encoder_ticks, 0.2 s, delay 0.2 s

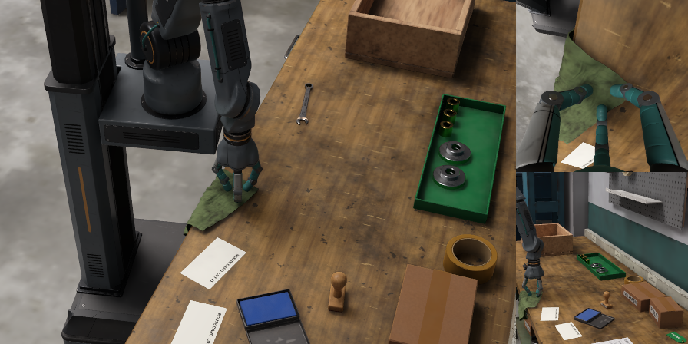R joints 55 26 132 -6 25 -40, 265 -291 15, 0 0 -100, 93 -36 0, 31, tips 0 -24 147, 20 11 147, -20 11 147. Torso joints 492. Camera 478 -1716 1316, -9 75 -65, 99 13 1
2671,2342,3553,1975,2335,1592,31,0,-24,147,20,11,147,-20,11,147,492

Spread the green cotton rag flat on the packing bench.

2564,2415,3391,1950,2438,1670,33,0,-24,148,21,12,147,-20,12,147,491
